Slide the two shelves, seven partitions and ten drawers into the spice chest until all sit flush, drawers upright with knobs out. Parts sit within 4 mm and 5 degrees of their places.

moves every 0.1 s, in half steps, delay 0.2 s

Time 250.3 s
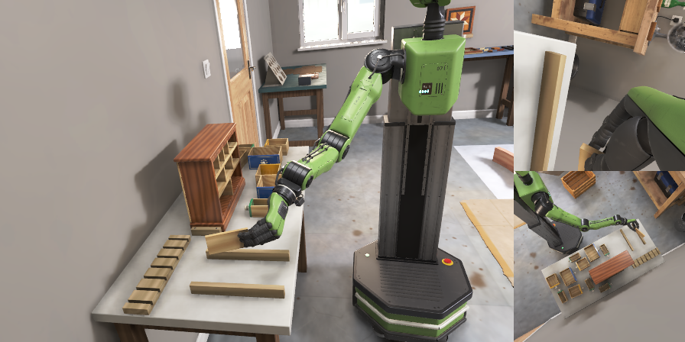C525 R478630431411545488520513403001t516534625i521551626m502549625r487547621e548609523

R615476467503480497500
R615472474503480497500
R617470480503480497500
R618466487500480497500
R617464496500482497500
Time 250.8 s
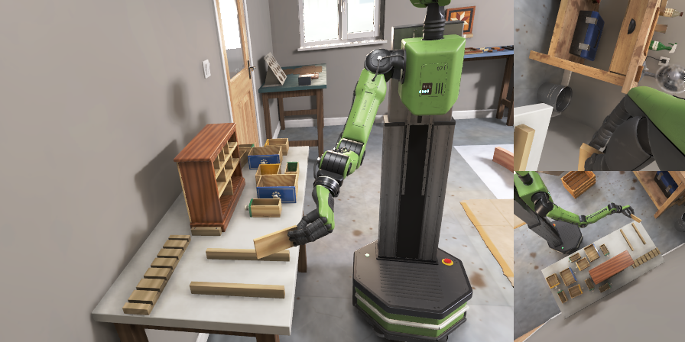C525 R509624421416547474537515408001t516534625i521551626m502549625r487547621e561616520

R615462505500482497500
R612458512500482497500
R605460519499482496500
R594460525499484496500
R577466525499486496500
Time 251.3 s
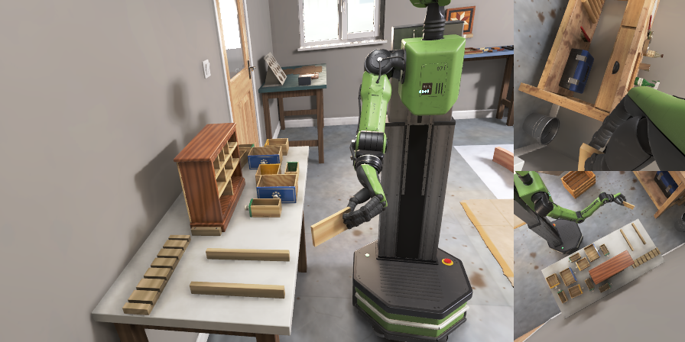C525 R540613421423549459553514416001t516534625i521551626m502549625r487547621e577622518

R560470524499488498500
R543478519499492498500
R531486513499494498500
R516492507
hold
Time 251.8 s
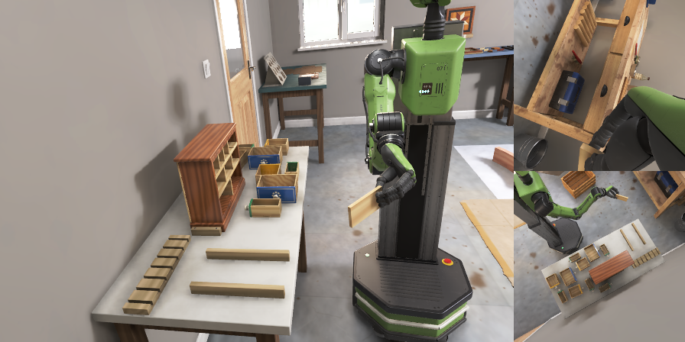C525 R558606427429550451562511422001t516534625i521551626m502549625r487547621e589625518

hold
hold
B499500498
B497500490
B494500478
B491500465
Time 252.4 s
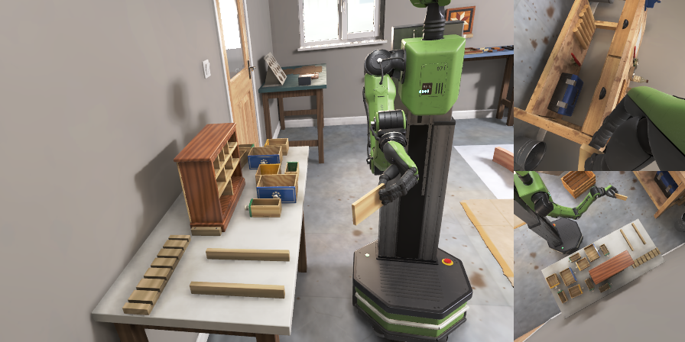C525 R559605427430550450563511423001t516534625i521551626m502549625r487547621e590625519

R498498504 B488501454
B485501444
B482501437
B481501431
R500500503 B480501426
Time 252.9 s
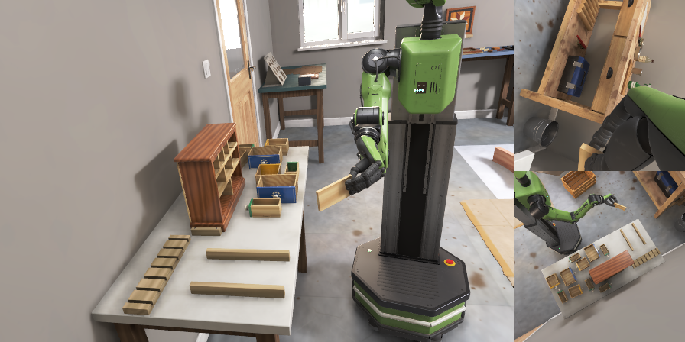C525 R541605446423550460551511415001t516534625i521551626m502549625r487547621e585625532

B479502422
B478502420
R501498502500500500500 B478502421
B479502425
B480501429
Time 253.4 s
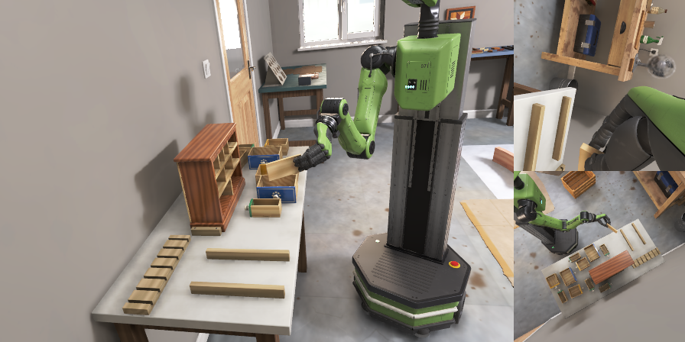C525 R514605489415550483526511404001t516534625i521551626m502549625r487547621e580625560

B482501436
B484501443
B487501452
R499500498 B490501463
B493501474
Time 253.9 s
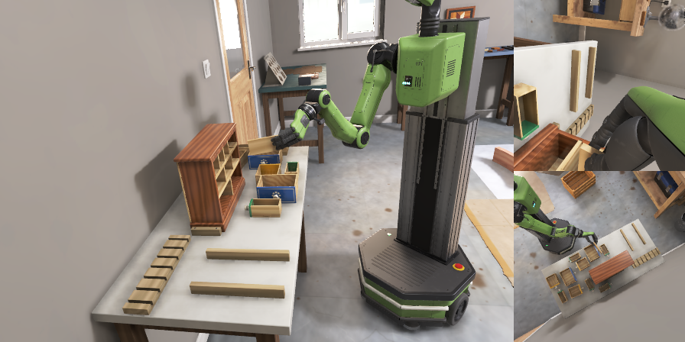C525 R502605534414550505501511401001t516534625i521551626m502549625r487547621e583625586

R499500496 B496500486
hold
R500500497
hold
hold
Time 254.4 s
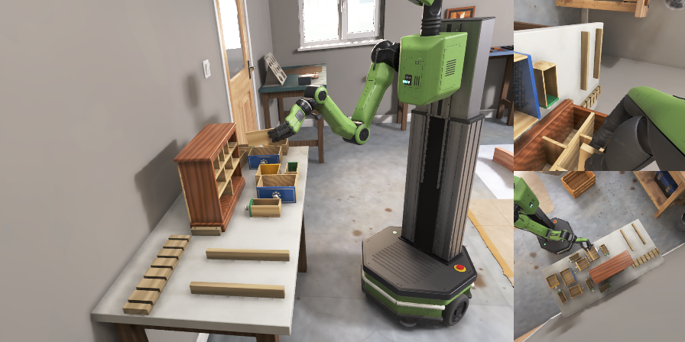C525 R500605549414550512492511401001t516534625i521551626m502549625r487547621e585625594

hold
R500498500500500500500
R500494500e500494500
R500490500e500490500
hold
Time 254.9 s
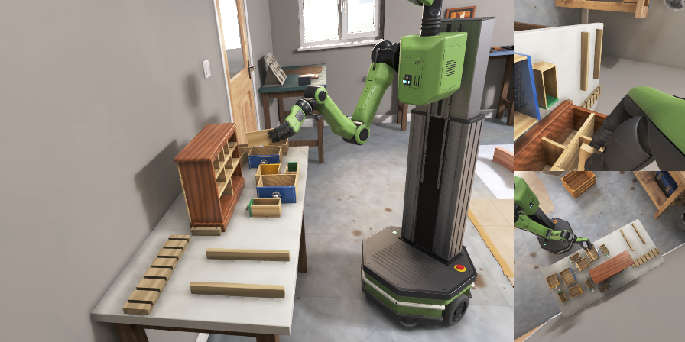C525 R500605549414550512493511401001t516534625i521551626m502549625r487547621e585625593

hold
hold
hold
hold
R487504503501502502500
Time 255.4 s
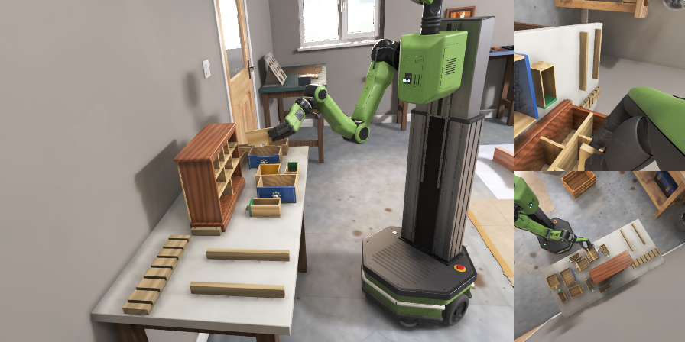C525 R500604549414550512493511401001t516534625i521551626m502549625r487547621e585624593

R475512504501504502500
R471514505
R477512506501504502500
R487506503
hold
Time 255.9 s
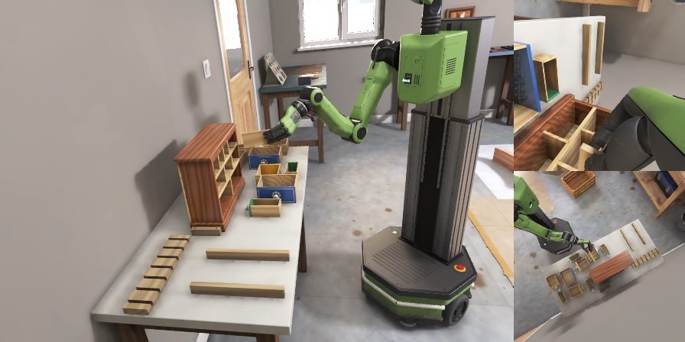C525 R495606550414550515490512401001t516534625i521551626m502549625r487547621e583623595

hold
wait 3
R503500500
hold
R501500502
hold
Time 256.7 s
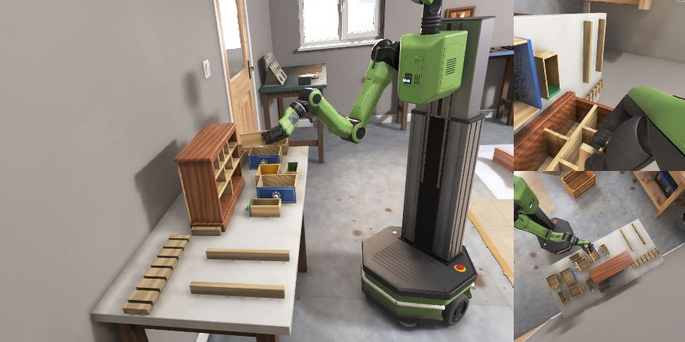C525 R494606550414549515489512401001t516534625i521551626m502549625r487547621e583623596

hold
R492500499502500499500
R482500499503502500500
R477500500503502500500
R477500500503502500500
R478500502504502499500
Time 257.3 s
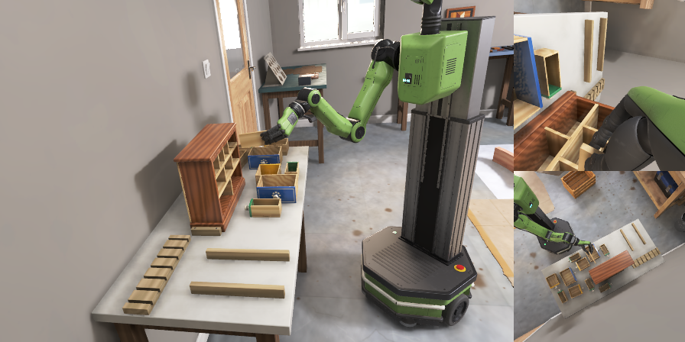C525 R492607550415549516489513401001t516534625i521551626m502549625r487547621e581622596

R480500501
R487498500
hold
hold
hold
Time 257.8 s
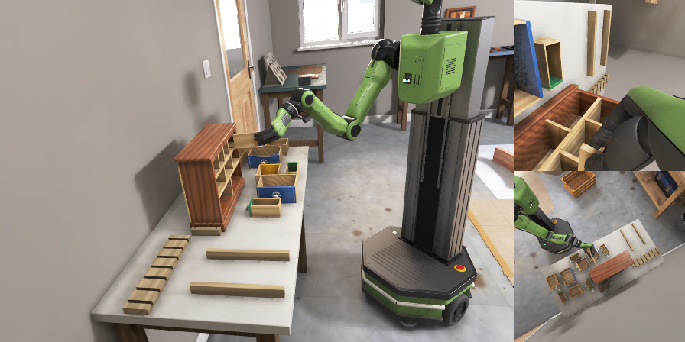C525 R487607551415549518488515402001t516534625i521551626m502549625r487547621e578620596

R499500498
R494502499
R492500499500502500500
R490496500
R490496500
R490498500500502500500
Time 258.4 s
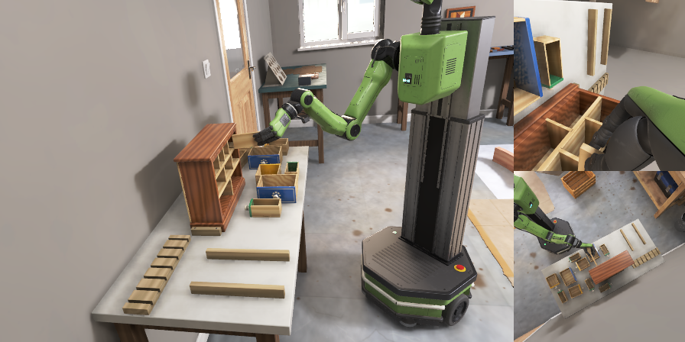C525 R486607551415550519487515402001t516534625i521551626m502549625r487547621e577619596

R488502502
R490506503501500504500
R493508503501498507500
R494508502502498509500
R491506502501498507500
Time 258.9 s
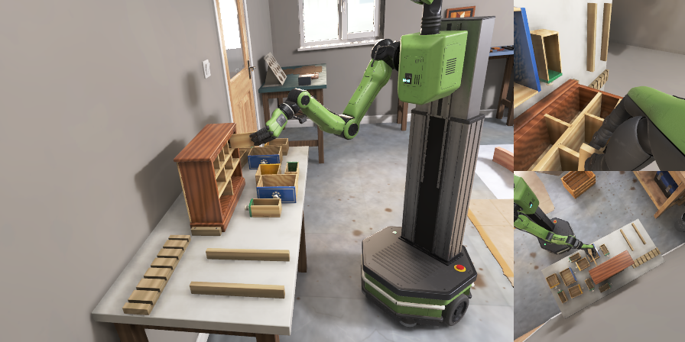C525 R483607551415549520486515402001t516534625i521551626m502549625r487547621e575618596

R491504502499500506500
R490504503501500504500
R491504502
hold
hold
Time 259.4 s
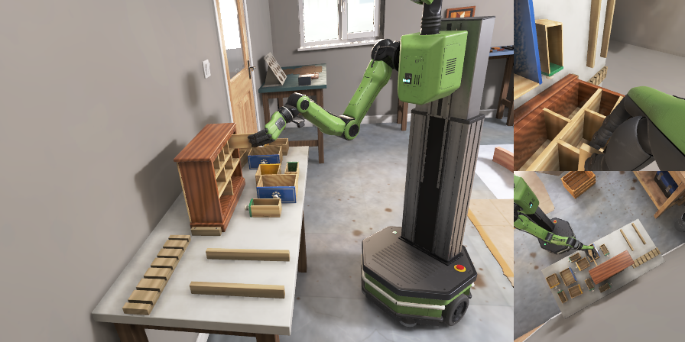C525 R481608552412543519486515402001t516534625i521551626m502549625r487547621e576619598

R483500501498502501500
R467500503498504501500
R461500506498506501500
R461500506
R461498506500504500500
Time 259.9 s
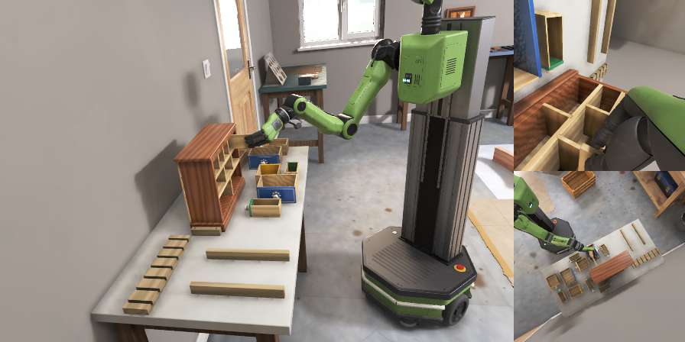C525 R476609552412543521484515402001t516534625i521551626m502549625r487547621e574618598

R461500506500504500500
R464500506500504500500
R471500505500504500500
R484500503
hold
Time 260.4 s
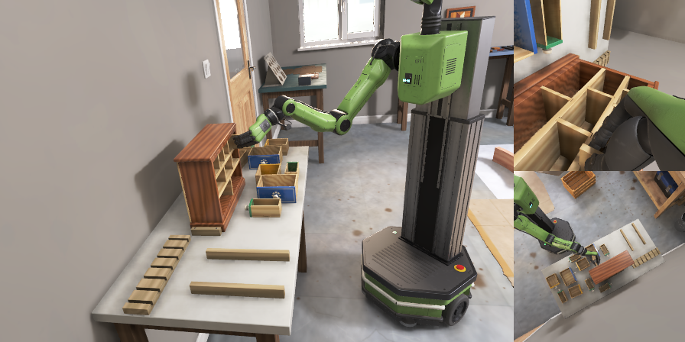C525 R466609554413542524480515403001t516534625i521551626m502549625r487547621e568612598

R498500501
hold
Rt502529489i498484493m502492496r501497498
R500500500t501510497i499495498m501497499r500499499
Rt500499500i499501500m500501500r500501500
Rt499498500i499502500m500503500r500502500
Rt499498499i500504500m499504499r500504500
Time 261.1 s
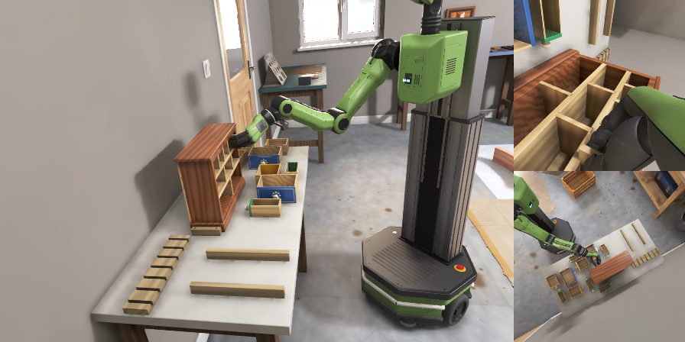C525 R464609554413542525480515403003t517532626i522551626m502549625r487548621e566611598

Rt500497499i500505500m499504499r500505500
Rt499494499i499512499m500512500r500510500
Rt499497500i499509500m501509501r499512501
Rt499501500i500506500m502508501
Rm502503501r500506500
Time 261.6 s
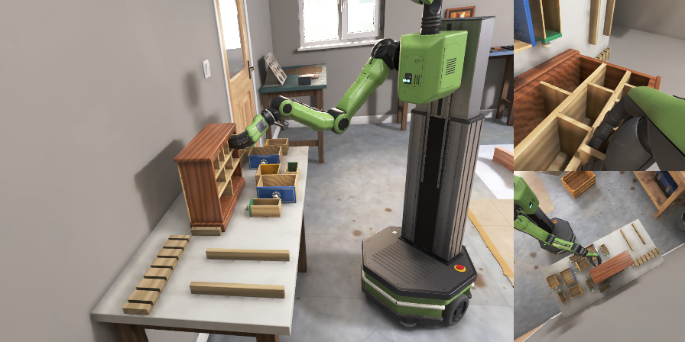C525 R464609554413542525479515403017t516527625i521560625m501558624r487556621e566611598

Rt500503500
Rr501501500
Rm501500500
hold
R503500500
R516498497500498500500
R529500495
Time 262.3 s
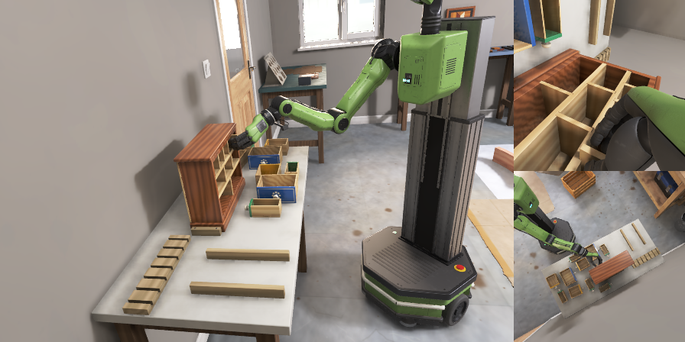C525 R464609554413542525479515403019t515530625i521564626m504563626r487564622e566611598

R539500494499496498500
R542502497
R530508509
R515516522500502500500
R506518523
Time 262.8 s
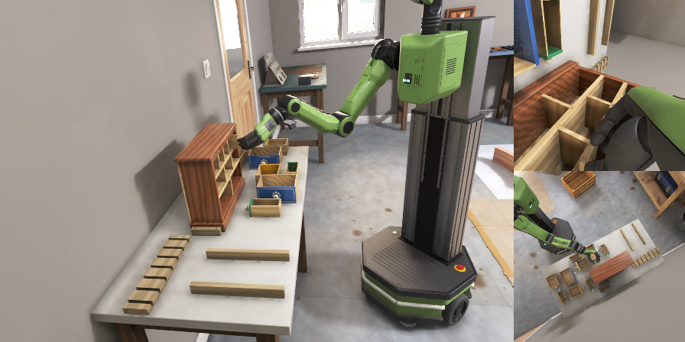C525 R473609553413543522482514403019t515530625i521564626m504563626r487564622e571616599

R502514519501502502500
R492508512501502502500
R478500508
R473498504500504500500
R473500504
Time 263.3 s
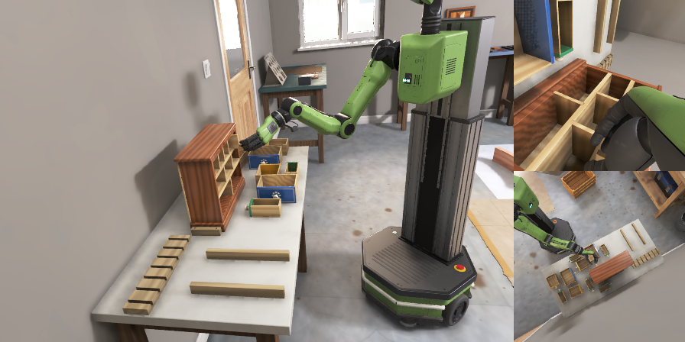C525 R473612558413542525480515403019t515530625i521564626m504563626r487564622e573619603

R475502504501502502500
R478498505
R488498502
hold
R494500502
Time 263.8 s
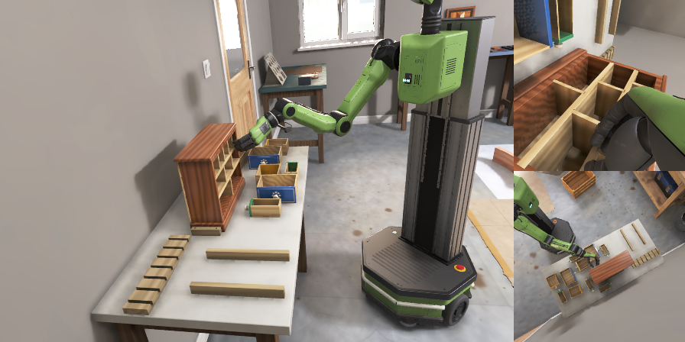C525 R467612559413541527478515404019t515530625i521564626m504563626r488563621e569615603

hold
Rr499502501
R498500504499502498500
R501502502
R506502501499500498500r499502501
R512500498
R527500496499498498500
R542500492499496498500r501499500
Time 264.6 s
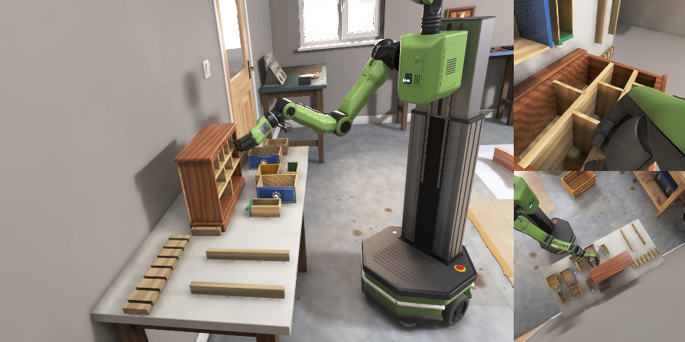C525 R467612559413542527478515404019t515530625i521564626m504563626r487564622e570616603

R542498492499496498500
R533498497
R517500499500498500500
hold
hold
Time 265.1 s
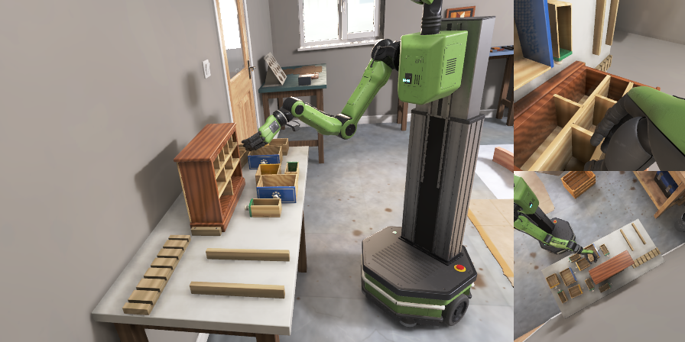C525 R476612558413543524480514403019t515530625i521564626m504563626r488564622e575620603

hold
R500510500e500508500
R500526500e500526500
R500538500e499538498
R500538500e499540498
R500526500e499528498
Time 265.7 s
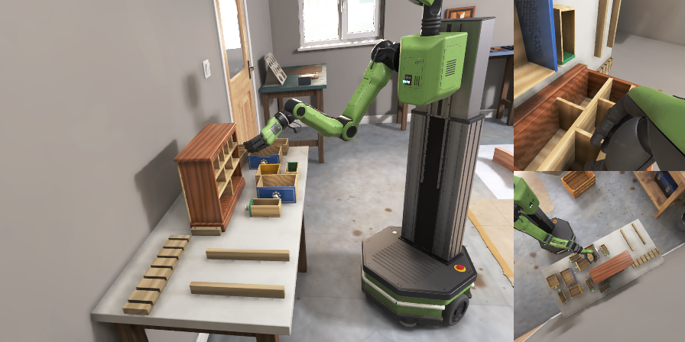C525 R477615558413543523481514403019t515530625i521564626m504563626r488564622e575623603

hold
R500500500
hold
hold
hold
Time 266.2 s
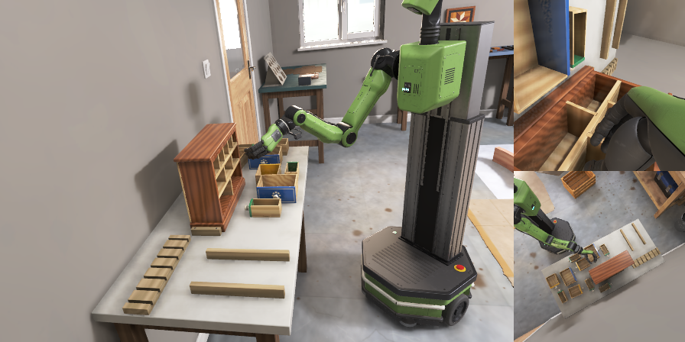C525 R477621558413543523481514403019t515530625i521564626m504563626r488564622e575629603

B500500501
B500500508
B500500520
R500500497 B500500534
R501500494 B500500547
B500500558
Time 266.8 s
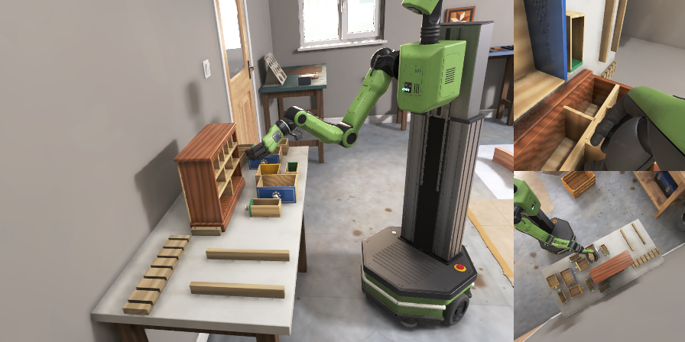C525 R478621553412543521483514402019t515530625i521564626m504563626r488564622e575629601

R502500499 B500500565
R502500499500500500500 B500500571
B500500574
B500500576
B500500574
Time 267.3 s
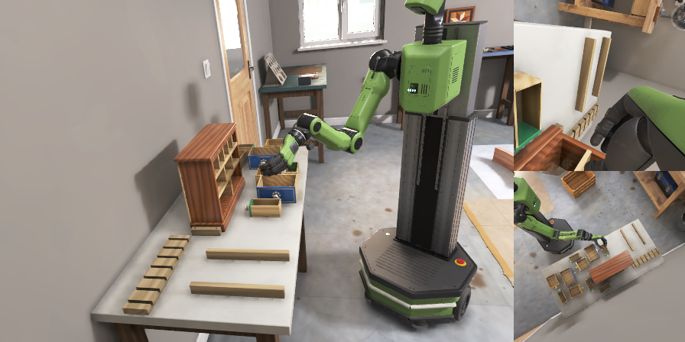C525 R492621513410543501505514401019t515530625i521564626m504563626r488564622e577629581

B500500569
B500500561
B500500553
B500500542
R500500500 B500500529
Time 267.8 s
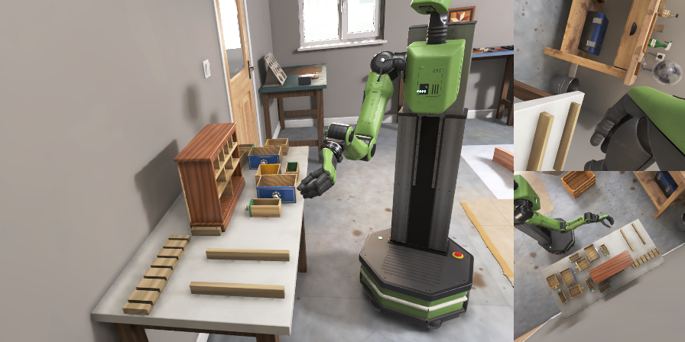C525 R520621472413543478531514406019t515530625i521564626m504563626r488564622e583629559

R498500501 B500500515
R498500504
hold
hold
hold
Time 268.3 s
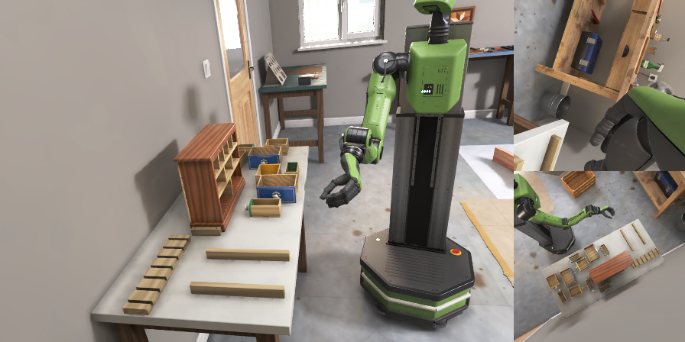C525 R532621459415543469540514409019t515530625i521564626m504563626r488564622e587629552

R482504509496506501500t500497500i500503500m500503500r500503500
R459506520492510499500
R443508531487514500500
R432508537482516499500
R427508543479518499500
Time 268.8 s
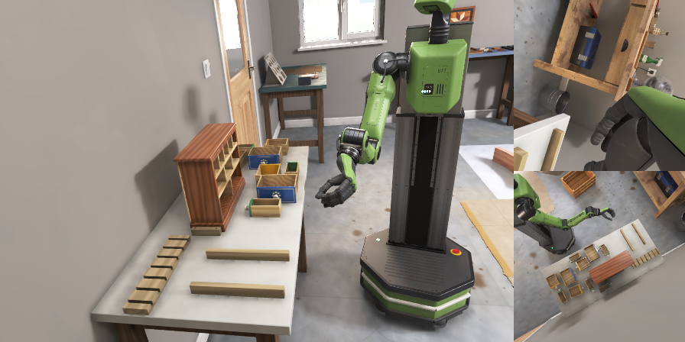C525 R527622461414542472536511407023t515528625i521566626m504566625r488566622e585629555

R425504547479516499500
R426500549480514501500
R428500550478512502500
R429496552476510502500
R430492556474508500500
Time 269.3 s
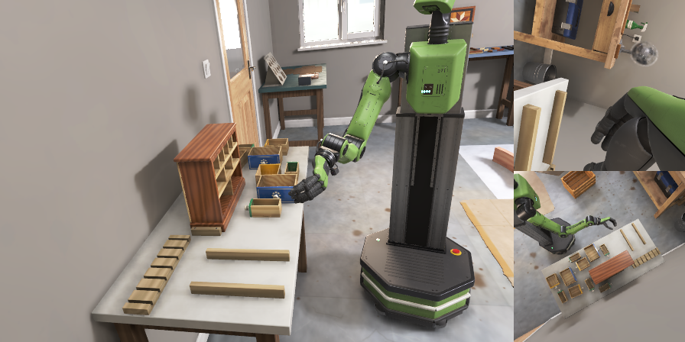C525 R508623473410538477522494403025t515527625i521566626m504566626r488567622e574631569

R431488561474504500500
R434486561473500501500
R436482564472496500500
R440480569472490497500
R448476573472484494500
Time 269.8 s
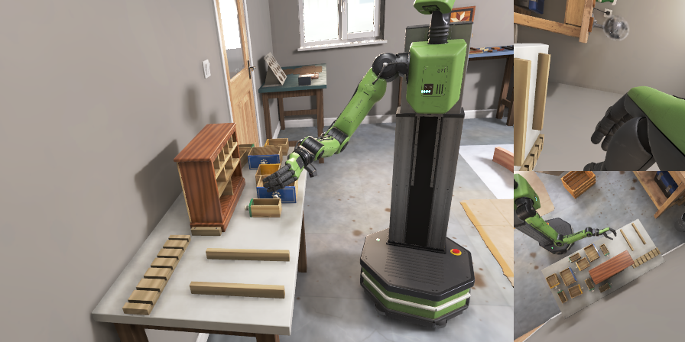C525 R490621489409532474517470406025t515527625i521566626m504566626r488567622e561627588

R454476573474476490500
R468478569480472485500
R482484563487468480500
R494490556491468476500
R501494553497468474500
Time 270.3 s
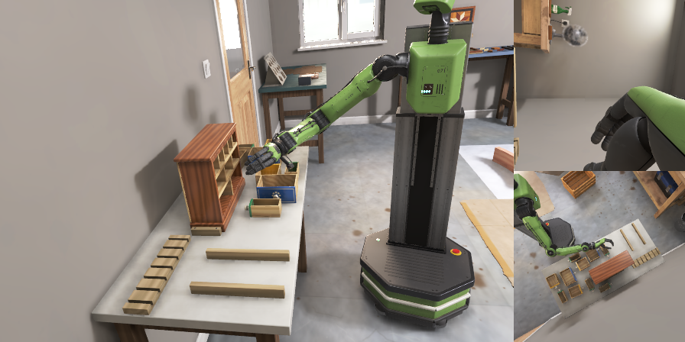C525 R477615507418530451528448420025t515527625i521567626m504566626r488567622e548612612

R507498551503470472500
R510502551506472469500
R512508550508474468500
R512510550511476468500
R513512551515480467500
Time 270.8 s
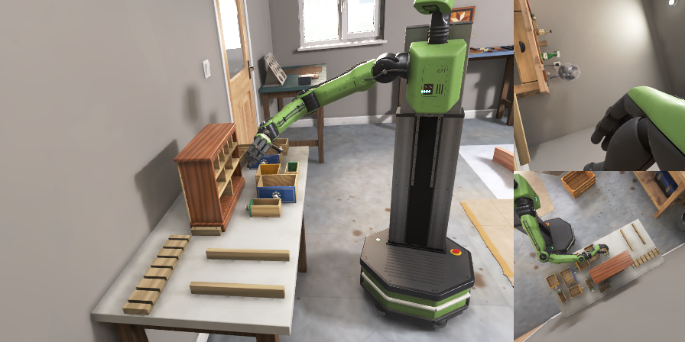C525 R479614521445546431536438430025t515527625i521567626m504566626r488567622e541593625

R513512551517482466500
R514512553517484466500
R515514554518486465500
R514516556521488465500
R511516558521490465500
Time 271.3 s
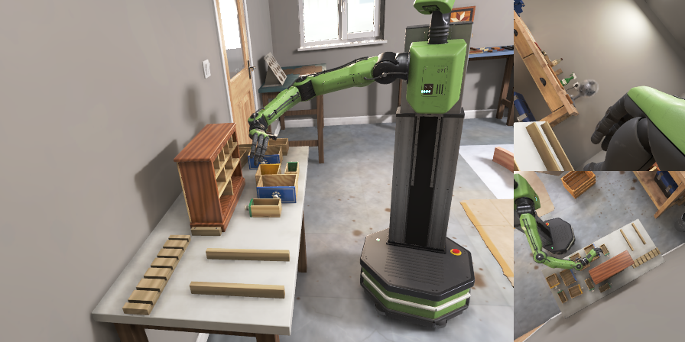C525 R484619535476567430529436429025t515527625i521567626m504566626r488567622e538580629

R509514559521494465500
R509516562524496466500
R509516565524498466500
R508516568524500466500
R506516572525502467500
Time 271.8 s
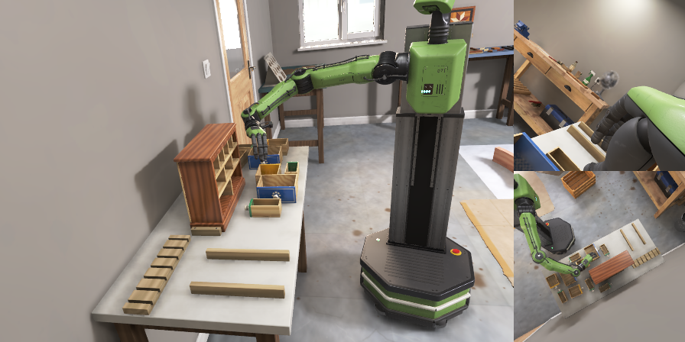C525 R488624552506582444515443419025t515527625i521567626m504566626r488567622e537571629

R506516575525504467500
R506516577525506467500
R505516580525510470500
R504516582523512471500
R506518577521512475500
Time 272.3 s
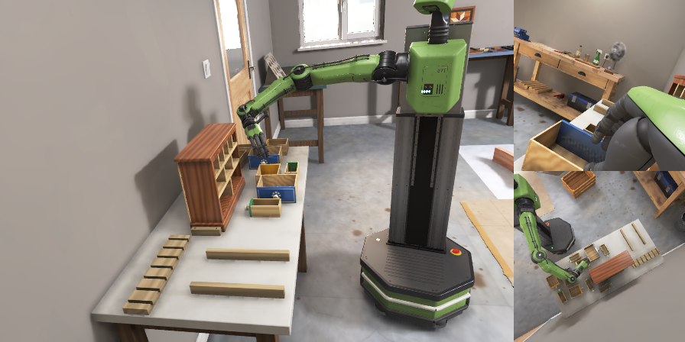C525 R490628572532587462496461408025t515527625i521567626m504566626r488567622e536569628

R511526558516510482500
R515534534511508488500
R514534512506504495500
R512526498504500499500
R506514495
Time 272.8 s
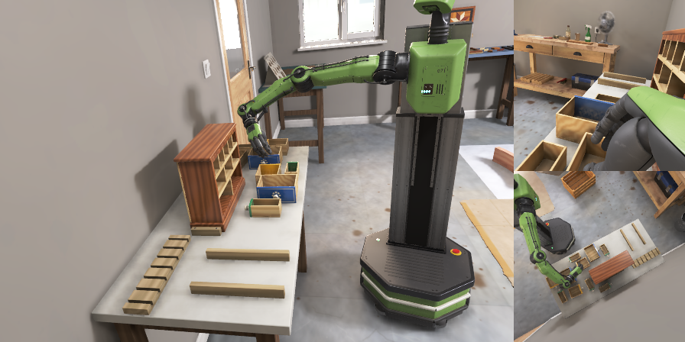C525 R493635590546584472480478404025t515527625i521567626m504566626r488567622e537571630

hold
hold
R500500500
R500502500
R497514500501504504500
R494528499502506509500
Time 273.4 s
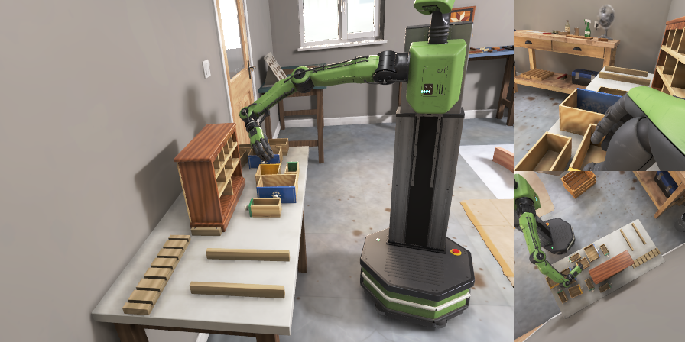C525 R495638590546585473480480404025t515527625i521567626m504566626r488567622e538571631

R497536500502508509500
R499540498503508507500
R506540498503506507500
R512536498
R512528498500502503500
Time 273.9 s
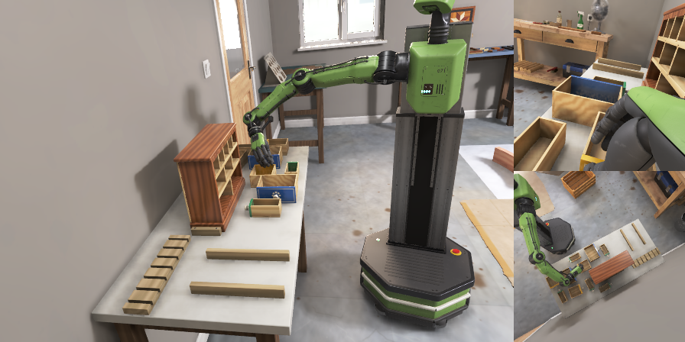C525 R494647589539588473476481405025t515527625i521567626m504566626r488567622e539573633

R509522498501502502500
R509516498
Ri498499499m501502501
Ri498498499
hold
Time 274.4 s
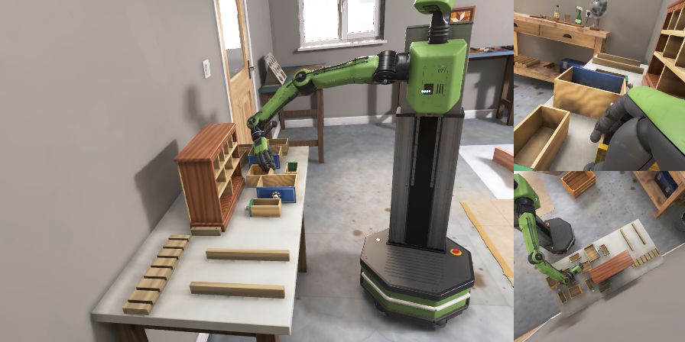C525 R496652589536589472475481405025t515527625i523568626m503566624r488567622e540575634

R503502500i497497500m501502502
R498490501499498496500m502502502
R494476502499496496500
R493464503499496493500i496495499m502502502
R495460504498496491500m502503501
R495460504498496494500
